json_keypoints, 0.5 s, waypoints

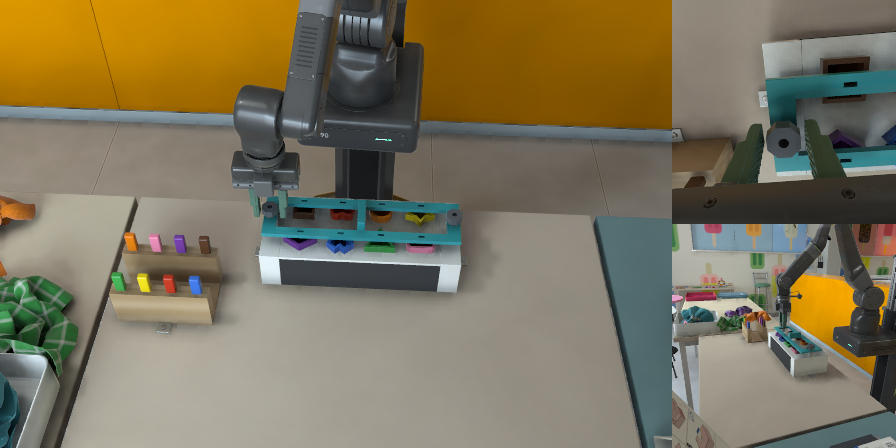R 468 -126 120, -1 0 -100, -6 100 0, 35. Base. Camera 1396 104 1125, -67 -8 -74, -11 99 0
{"arm": {"points": [468.2, -125.8, 239.9, 469.3, -153.2, 119.9, 465.7, -97.9, 120.0]}, "base": [0.0, 0.0, 0.000]}

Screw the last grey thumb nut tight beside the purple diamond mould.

{"arm": {"points": [468.2, -125.9, 239.9, 467.2, -145.3, 119.8, 467.5, -105.8, 120.0]}, "base": [-0.2, 0.1, 0.000]}
